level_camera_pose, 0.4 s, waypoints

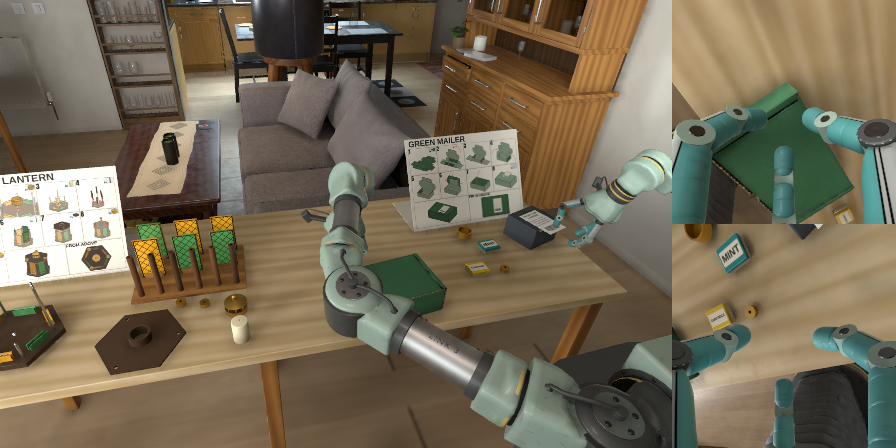R 629 638 918, -32 91 26, 69 41 -60, 57, tips 0 -40 146, 31 18 145, -30 18 145. L 17 643 818, -8 97 22, -33 -23 91, 35, tips 0 26 146, 22 -12 146, -21 -12 146. Base. Camera 1605, 1 56 83, 100 -1 0
R657659479468591526569541440057t500500500i500500500m500500500 L504661454492597522467477591035t500500500i500500500m500500500 B500500500

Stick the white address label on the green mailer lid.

R665662492455582536562558447045t500506500i496497500m503498501 L504661455491597522466476591038t500501501i502499501m498498501
